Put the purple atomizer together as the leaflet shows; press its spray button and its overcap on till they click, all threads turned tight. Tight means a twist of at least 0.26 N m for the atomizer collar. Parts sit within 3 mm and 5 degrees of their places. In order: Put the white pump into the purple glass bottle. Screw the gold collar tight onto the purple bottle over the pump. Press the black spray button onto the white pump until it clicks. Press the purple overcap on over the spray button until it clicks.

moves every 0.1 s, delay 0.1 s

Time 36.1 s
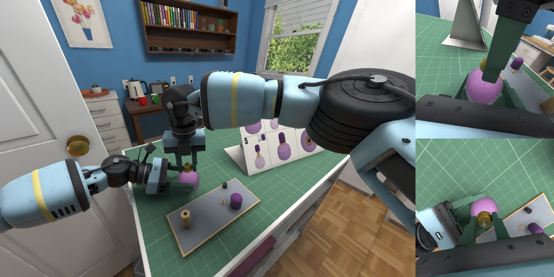C529 R482576333500600499600500500032e552516300 L485585335594531517518500402070e387556266

R500500502501554500500
R500500502501554500500
R500500502501554500500
R500500502501547500500
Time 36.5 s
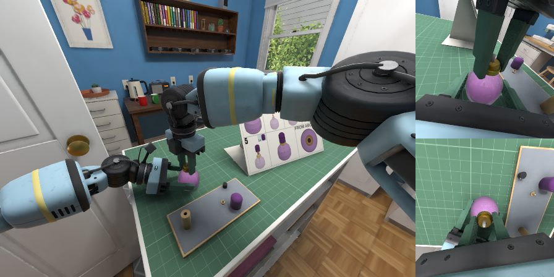C529 R482576333500600499569500428032e550512297 L486585335594531517518500402070e387556266

R501500502501528500500
hold
R500500501500503500500
hold
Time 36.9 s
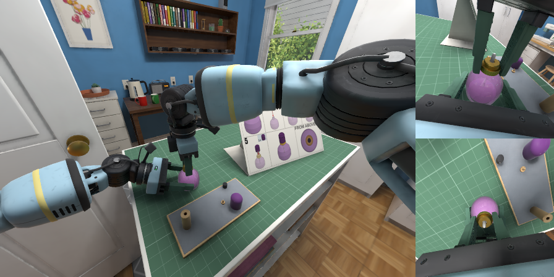C529 R482576333500600500533500406032e549510296 L486585335594531516517500401070e388557266

hold
R500500502500502500513
hold
R500500501
hold
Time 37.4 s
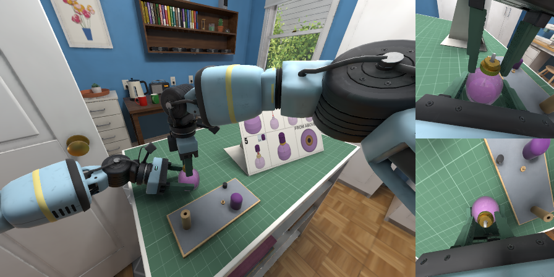C529 R482576334500600500532500405045e549510296 L486585335594531517518500402070e387556266

R500498500
R500492500
R501484500
R502474500
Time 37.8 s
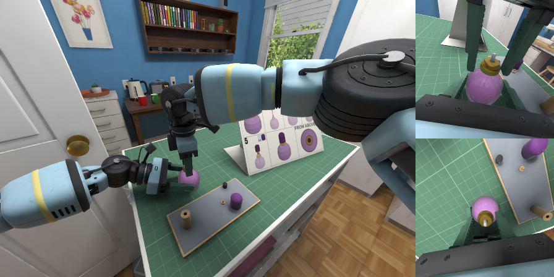C529 R482574333500600500531500405045e549509296 L486585335594531517518500402070e387556266

R509471499500500500483e510493498
R525483497e528494501
R539498496e544500504
R543510494e548506505
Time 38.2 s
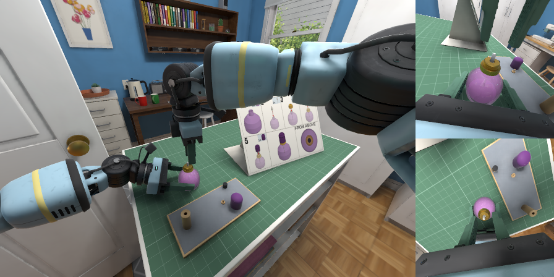C529 R488564333500600500531500405028e555506295 L486585335594531517518500402070e388556266

R542519494
R537522495
R531521496
R521516497
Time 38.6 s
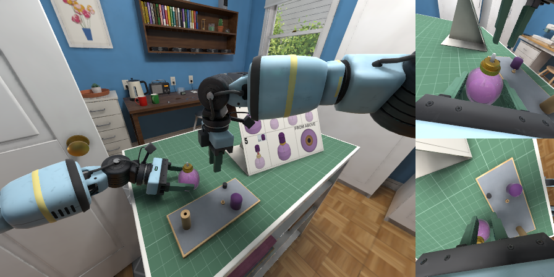C529 R505571330500600500531500405028e575509296 L486585335594531517518500402070e387557266

R513511499
R506505500
hold
hold
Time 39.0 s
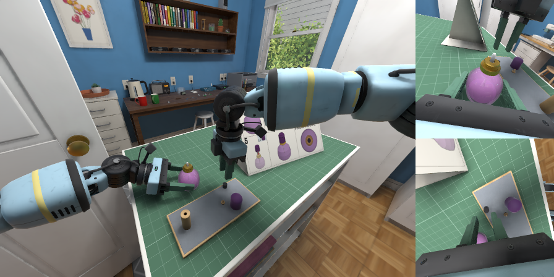C529 R512576329500600500531500405028e581511296 L486585335594531517518500402070e387557266

R498505498
R498512497
R499520497
R499526498
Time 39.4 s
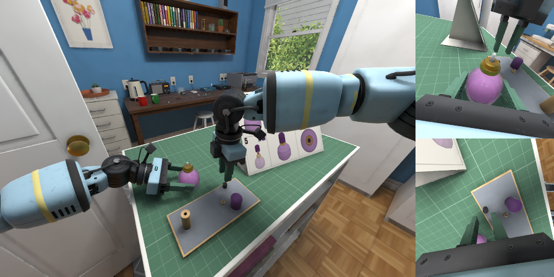C529 R512579329500600500531500405028e581511296 L486585335594531517518500402070e387557266

R499523499
R500516500
R500509500
R500506500
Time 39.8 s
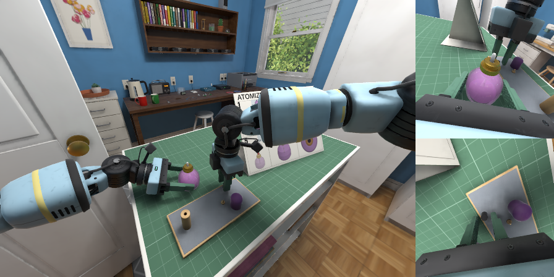C529 R511588328500600500531500405028e580515298 L486585335594531517518500402070e387556266

hold
hold
R500500501500500500472
hold
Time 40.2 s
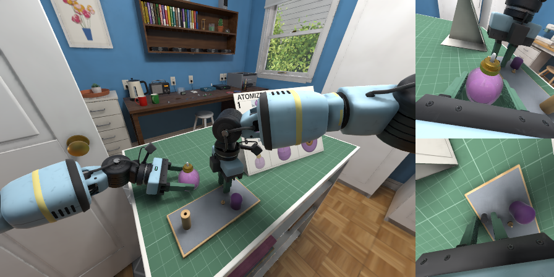C529 R511590328500600500531500405028e580516298 L486585335594531517518500402070e387557266

R500500500
hold
R500499500
R500493500
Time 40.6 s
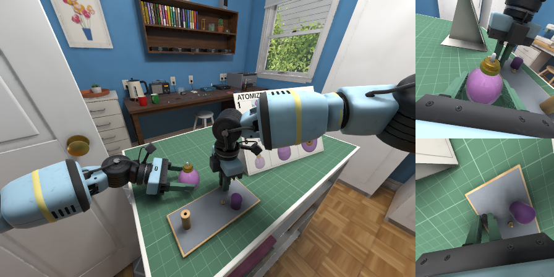C529 R511590328500600500531500405014e580516298 L486585335594531517518500402070e387557266

R499486500
R493478502
R485471503e484486497
R477467504
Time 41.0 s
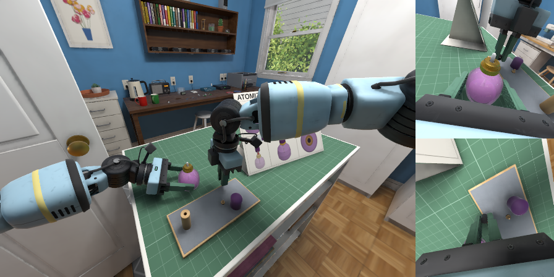C529 R509582329500600500531500405014e579514297 L486585335594531517518500402070e387557266

R471467505
R468469506
R467475506
R466486506
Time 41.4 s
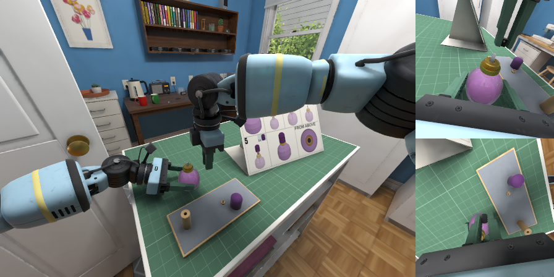C529 R496568331500600500531500405014e567508297 L486585335594531517518500402070e387557266

R467496506
R474501505
R483501503
R492501502
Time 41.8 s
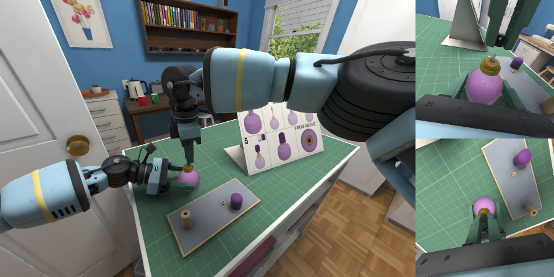C529 R484566333500600500531499405014e553510297 L486585335594531517518500402070e387556266

hold
hold
hold
R499503499
R498507498
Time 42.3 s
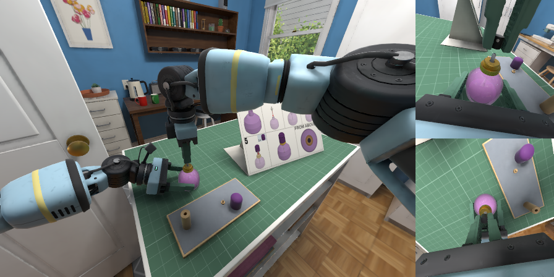C529 R482566333500600500531500405014e550510297 L486585335594531517518500402070e387557266

R499509499
R500509500
R500509500
R500509500
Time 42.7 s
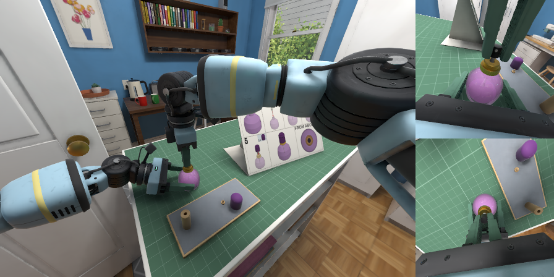C529 R482569333500600500531500405014e550512297 L486585335594531517518500402070e387557266

R500507500
hold
R500503500
R500499500
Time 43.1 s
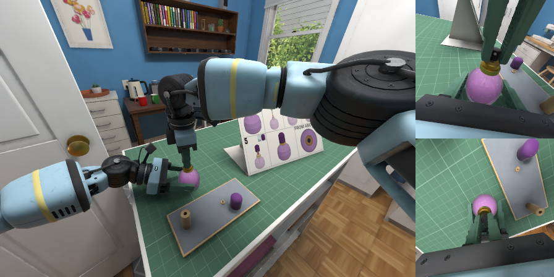C529 R482570333500600500531500405014e551512298 L486585335594531517518500402070e387557266

R500498500
hold
hold
R500500500
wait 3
R500500500500500500514
hold
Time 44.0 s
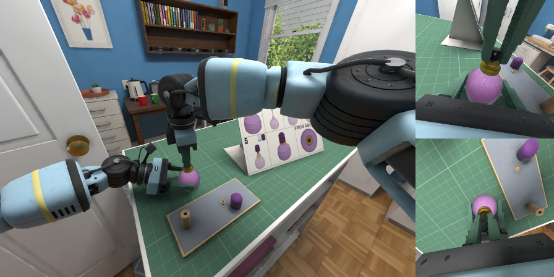C529 R482570333500600500531500405014e551512297 L486585335594531517518500402070e387557266

hold
hold
R500497500
R500489500
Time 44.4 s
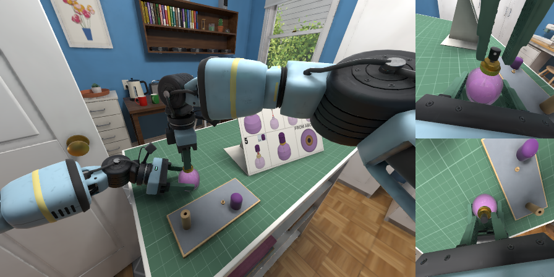C529 R482570333500600500531500405028e551512297 L486585335594531517518500402070e387557266

R505483497
R517482491
R529488484500499500518
R537500479500498500500
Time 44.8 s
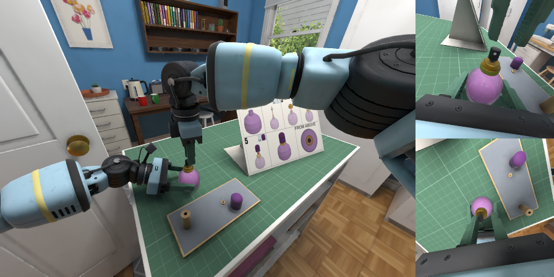C529 R487563330500600500531500405028e555508296 L486585335594531517518500402070e387556266

R541511476500497500500
R542519476500497500500e550510501
R540522477499497500500
R538522479499497500500
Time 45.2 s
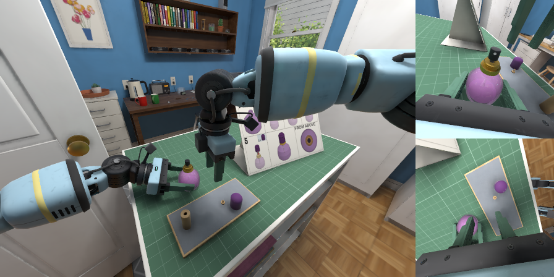C529 R505569319500600501535501407046e576507295 L486585335594531517518500402070e387557266

R532519481
R523514486499498499500
R514508492499498499500e514509499
R506504497
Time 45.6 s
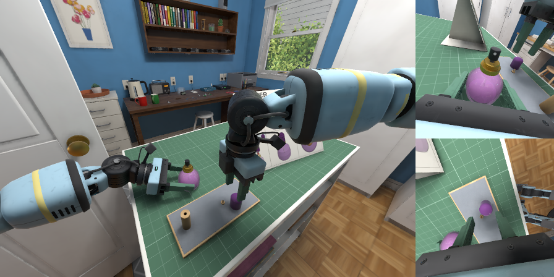C529 R517576312500600500539500408046e591511293 L486585335594531517518500402070e387557266

hold
R500500500500500500500
hold
hold
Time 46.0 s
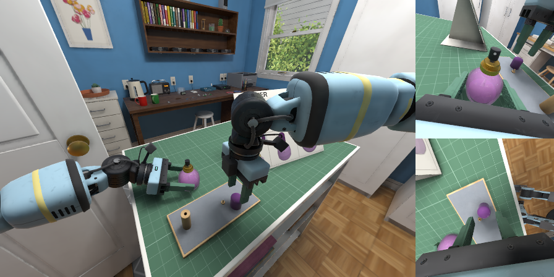C529 R518576312500600500539500408046e593513293 L486585335594531517518500402070e387556266

R500505501
R500512501
R500519501
R500523501
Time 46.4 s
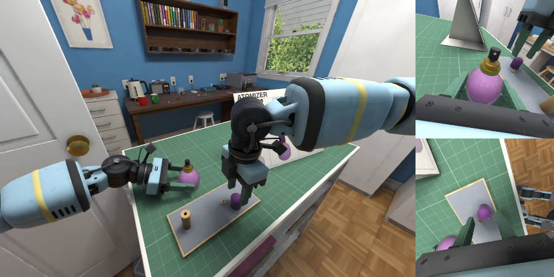C529 R518580312500600500539500408046e592514293 L486585335594531517518500402070e387556266

R500520500
R500514500
R500509500
R500505500
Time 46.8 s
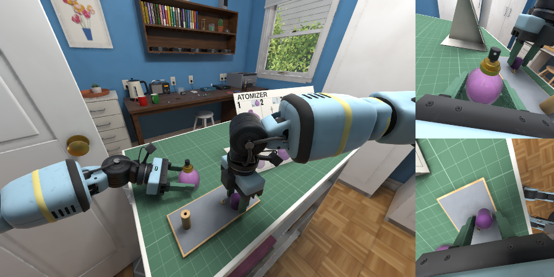C529 R518587312500600500539500408046e592518295 L486585335594531517518500402070e387557266

R500502500
hold
R500500501500500500460
R500500501500500500460
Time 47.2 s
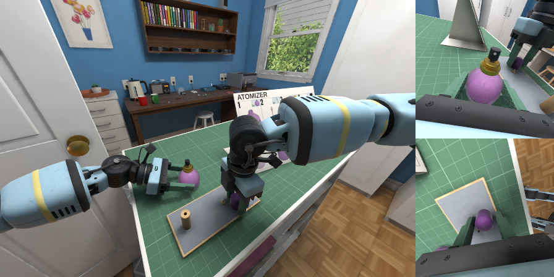C529 R518588312500600500539500408046e592519295 L486585335594531517518500402070e387557266

R500500500500500500460
R500500500500500500467
R500499500
R500493500
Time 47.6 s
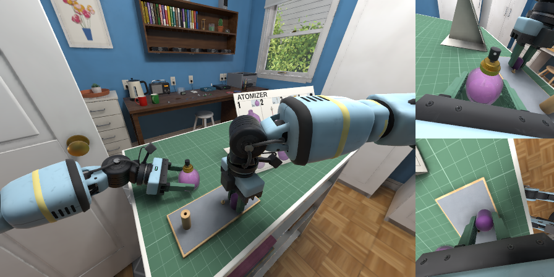C529 R518588312500600500539500408032e592519295 L486585335594531517518500402070e387557266

R499486501
R495477503
R490470506
R480470512
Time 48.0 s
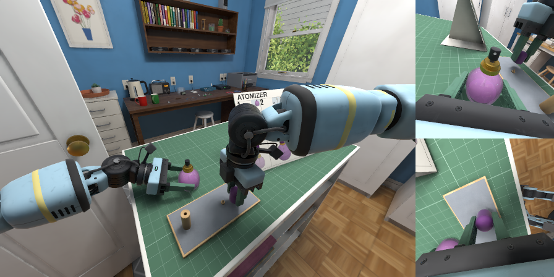C529 R516580313500600500539500408032e592516295 L486585335594531517518500402070e387557266

R470474518
R465478520
R464478521e459491504
R464480521
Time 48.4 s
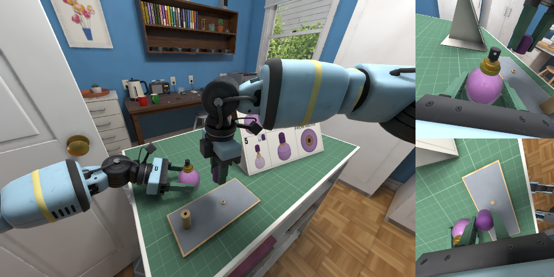C529 R503569321500600500539500408032e579512297 L486585335594531517518500402070e387557266

R466485520
R467492520
R468498518
R475501514
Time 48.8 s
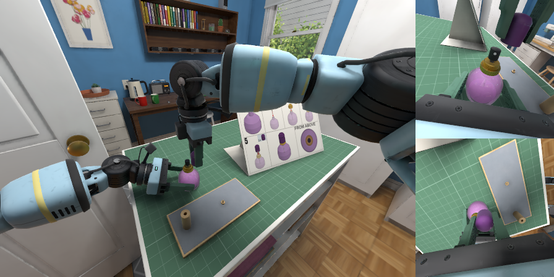C529 R488563329500600499539499408032e561511298 L486585335594531517518500402070e387557266

R484502510
R493501505
hold
hold
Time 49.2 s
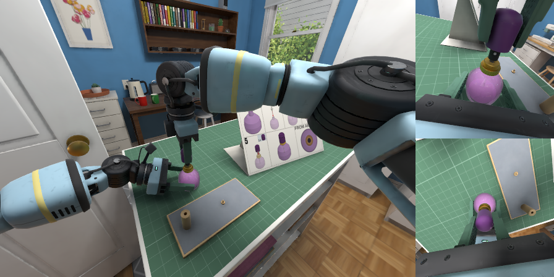C529 R482564333500600500539500408032e551513298 L486585335594531517518500402070e387557266

R500504500
R500509500
R500512500
R500512500
R500510500
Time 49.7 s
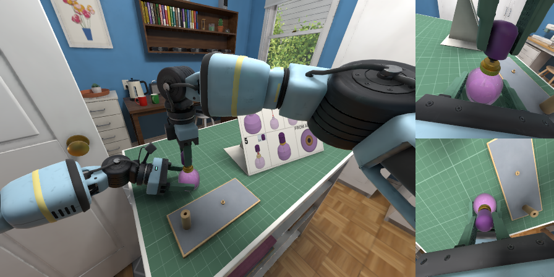C529 R482567333500600500539500408032e552514299 L486585335594531517518500402070e387557266

R500508500
R500507500
R500509500
R500511500
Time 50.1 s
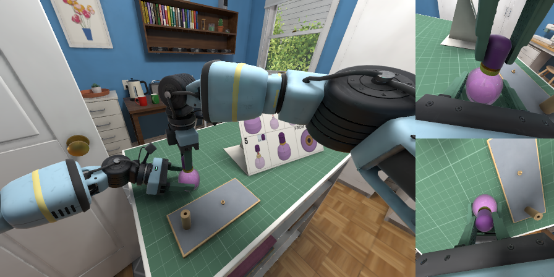C529 R482570333500600500539500408032e552516299 L486585335594531517518500402070e387557266

R499510500
R499510500
R499509500
R499504500
R499499500
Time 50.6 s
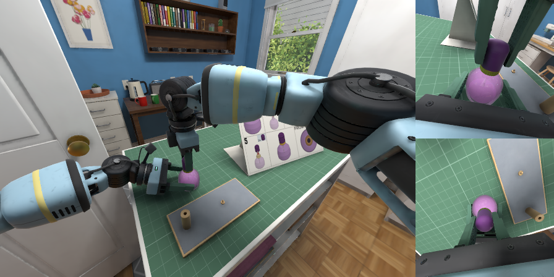C529 R482571333500600500539500408032e552516300 L486585335594531517518500402070e387557266

R499498500
hold
hold
R500500500 L500500500500500500500
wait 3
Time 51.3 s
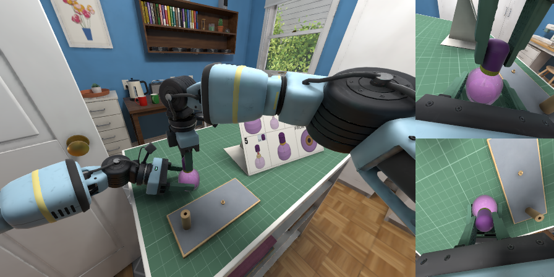C529 R482571333500600500539500408032e552516299 L486585335594531517518500402070e387557265

R500500500500500500524 L500500500500500500526
hold
hold
hold
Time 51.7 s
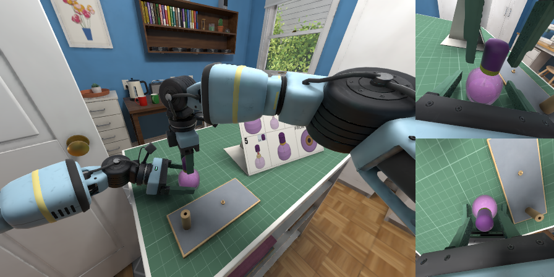C529 R482571333500600500539500408056e552516299 L486585335594531517518500402096e387557265

R500497500 L498499500
R500488500 L493498498
R500477499 L485495497
R501467497 L475490495
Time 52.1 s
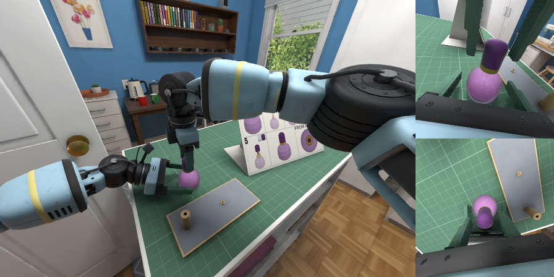C529 R482568333500600500539500408056e552515299 L484584334594531517518500402096e386556265

R505462493 L469485494
R513462484 L468481494
R517469480 L473481495
R515478484 L481485496
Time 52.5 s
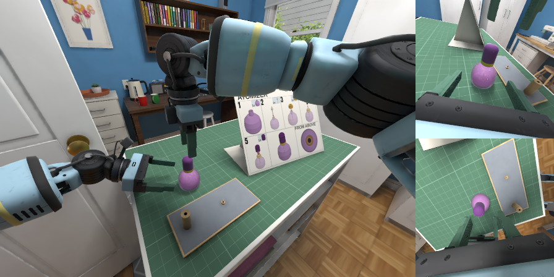C529 R486552328500600500539500408056e555508296 L470577332594530517518500402096e379554258

R510488489 L488491498
R504495495
L499499500
hold
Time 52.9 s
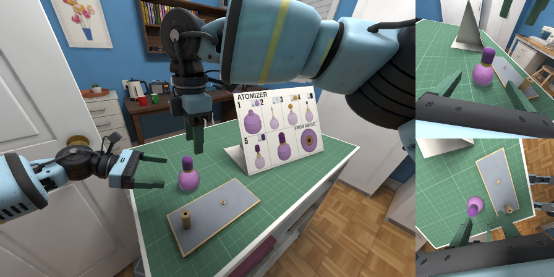C529 R490547324500600500539500408056e560504294 L466574331594531517518500402096e376552255

hold
hold
hold
hold
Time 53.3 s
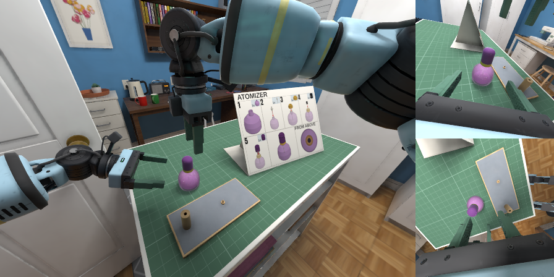C529 R490547324500600500539500408056e560504294 L466574331594531517518500402096e376551255

hold
hold
hold
hold
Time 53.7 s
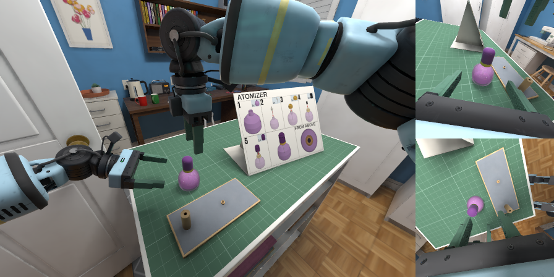C529 R490547324500600500539500408056e560504294 L466574331594531517518500402096e376551255

done
